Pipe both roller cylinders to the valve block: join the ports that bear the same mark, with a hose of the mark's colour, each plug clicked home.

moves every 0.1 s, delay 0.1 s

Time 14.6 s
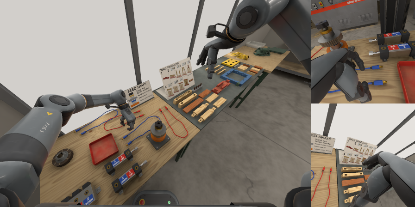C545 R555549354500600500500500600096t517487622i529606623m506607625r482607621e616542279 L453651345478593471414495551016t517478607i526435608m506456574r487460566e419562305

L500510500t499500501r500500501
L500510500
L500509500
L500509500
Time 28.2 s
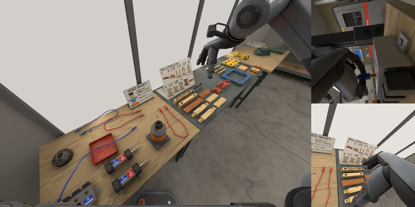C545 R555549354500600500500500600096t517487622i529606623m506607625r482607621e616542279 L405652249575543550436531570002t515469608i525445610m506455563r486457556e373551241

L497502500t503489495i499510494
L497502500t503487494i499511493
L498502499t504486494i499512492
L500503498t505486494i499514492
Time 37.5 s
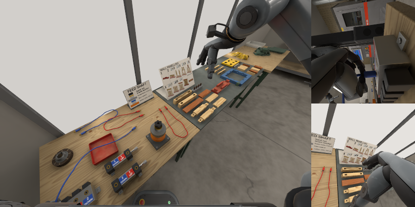C545 R555549354500600500500500600096t517487622i529606623m506607625r482607621e616542279 L402652250575543551435531570000t516463606i525446608m506456568r487460560e372552241

L496510503m500500497r500499498
hold
hold
Lt503492497m500499499r500499499
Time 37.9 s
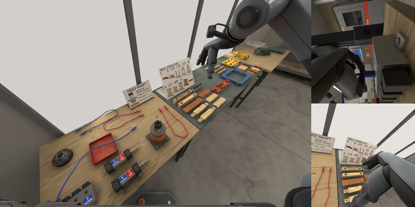C545 R555549354499600500500500600096t517487622i529606623m506607625r482607621e615542279 L402653250575543550435531569000t516462606i525445608m506456564r487459557e372553242

L497502501500500500500
hold
L497503501
hold
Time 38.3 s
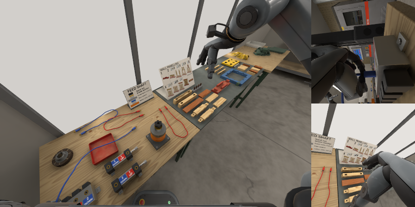C545 R555549354500600500500500600096t517487622i529606623m506607625r482607621e616542279 L403652250575544550435532569000t516462606i525445609m506455563r486458557e372552241

hold
hold
R500505500t500501500i500499500m500499500r500499500 L497501501502500501500
R503510498t500506502i499494501m500493500r501493500 L497498501t502494497i499509495m500501502r500500501
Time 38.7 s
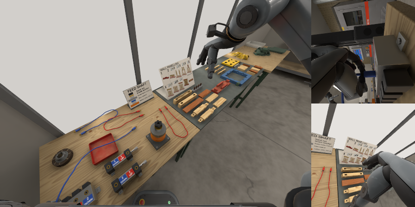C545 R555549354500600500500500600096t517487622i529606623m506607625r482607621e616542279 L403652250575543550435532569000t516462606i525445609m506455563r486458557e372552241

R508519495t500511502i499489501m500488500r501488500 L497497501t501502500i500499498m500502506r500501505
R514527493t500514501i499485501m500488500r501489500 L498496500t500510501i501489500m500501507r500500507
R520537490t500513500i499487500m500488500r501489500 L498496500t500513502i501487500m500502508r500502509
R523545488t500510500i499488500m500488500r501488500 L498496499i501488500m500499506
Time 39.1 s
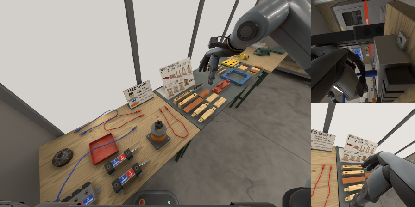C545 R559557352500600500500500600082t517497624i528595625m506596625r483596621e620544272 L403651250574543551435531569000t517465607i525442609m506456568r487458561e373550240

R525549487t500510500i499489500m500488500r501488500 L496495497t500505500i500495500m500500505
R525549487t500513500i499488500m500488500r501488500 L492492494
R524549486t500512500i499488500m500488500r501488500 L486482488m500500501
R523547487t500510500i499488500m500488500r501488500 L481470484
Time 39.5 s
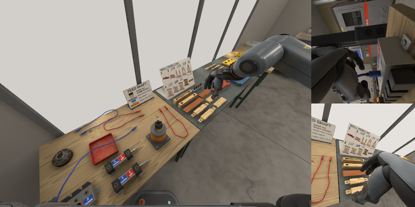C545 R569577347500600500500500600054t517511624i527580625m506582625r484582621e627542255 L401649248574543551435530569015t517475608i526432609m506456575r487460567e373548240

R520538489t500509500i500495500m500493500r501493500 L481458484
R515527492t500504500i500496500m500495500r500495500 L484452487
R508514497t500503500m500497500r500497500 L489457492
Rt500500499m500499500 L494468496
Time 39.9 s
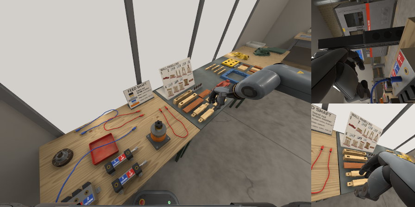C545 R578594342500600500500500600033t517522624i526570625m506571625r485571621e627534244 L393632242574544551434530569014t517475607i526432609m506456575r487460567e374535236

R500501501t500507498i500495499m500498499 L498483498
Rt500502500i500499500m500499500
Rt500505499i500497499m500498499
Rt501509498i500495498m500497499
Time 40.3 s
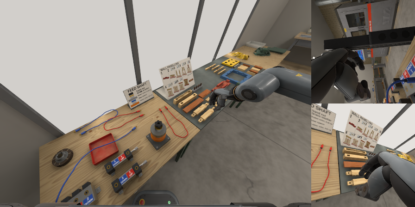C545 R578595342499600500500500600025t517526623i525566624m506569624r485569621e627534244 L391623240574544551435530569014t517475607i526432609m506456575r487460567e376528233

R500499500t500499500i500502500m500500501 L500500500
R500495500m500501501e501497500 L500495500e499496500
R500487500t499494502e501489500 L500487500e499488500
R501480499e500480500 L500480500e500481501
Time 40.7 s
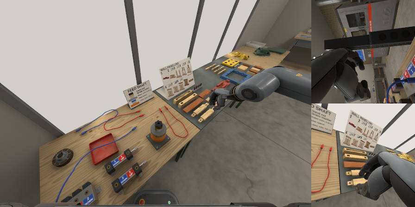C545 R578595342499600500500500600023t517528623i525567624m506568625r485569621e627535244 L391623240574543551435530569014t517475607i526432609m506456575r487460567e376528233

R500477499e500478500 L500477500e500478500
R500478500e500478501 L500478500e500479500
R500483500e500483501 L500484501e499484501
Re500491500 L501492500
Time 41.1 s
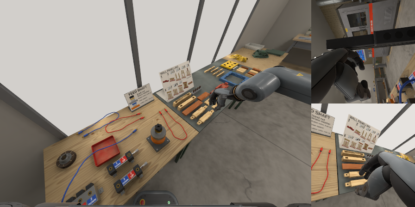C545 R578595342499600500500500600027t517525624i525568624m506569625r485569621e627535244 L391623241574543551435530570014t517475607i526432609m506456575r487460567e376528234

R500499500
L500500500
hold
R500499500
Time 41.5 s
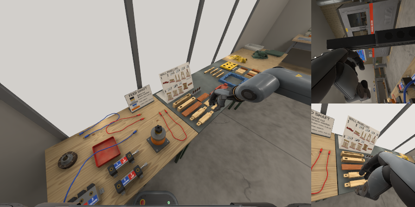C545 R578595342499600500500500600027t517525624i525568624m506569625r485569621e627535244 L391623241574543551435530569014t517475607i526432609m506456575r487460567e376528233

hold
B500500509
B500500525
B500500541
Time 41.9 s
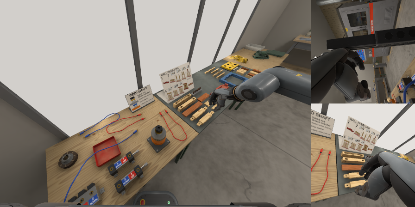C545 R578595342499600500500500600027t517525624i525568624m506569625r485569621e627535243 L391623241574543551435530569014t517475607i526432609m506456575r487460567e376528235

R498499500 L499500499 B500500544
B500500533
B500500514
R502501499
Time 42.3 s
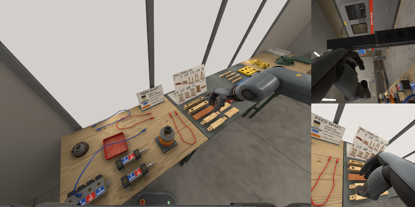C545 R578595342500600500500500600027t517525624i525568624m506569625r485569621e628535243 L391623240574543551435530569014t517475607i526432609m506456575r487460567e377528234

R504501500500500500500
hold
hold
hold
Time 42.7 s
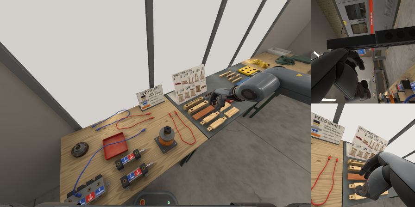C545 R578595342500600500500500600027t517525624i525568624m506569625r485569621e627535244 L391623240574543551435530569014t517475607i526432609m506456575r487460567e376528233

hold
hold
hold
L501485500
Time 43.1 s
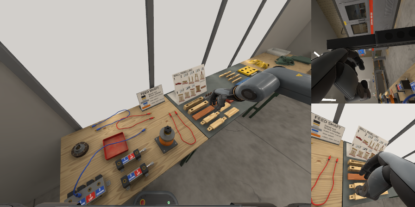C545 R578595342500600500500500600027t517525624i525568624m506569625r485569621e628535244 L391623241574543551435530569014t517475607i526432609m506456575r487460567e376528234

L500471500
L500465500
L501468500
L500480500
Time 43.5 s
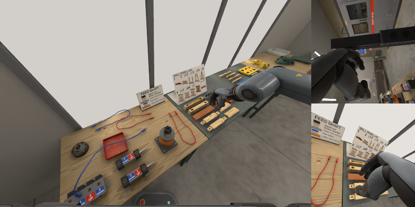C545 R578595342500600500500500600027t517525624i525568624m506569625r485569621e628535244 L391611241574544551435530569014t517475607i526432609m506456575r487460567e380519231

L500493500
hold
hold
hold
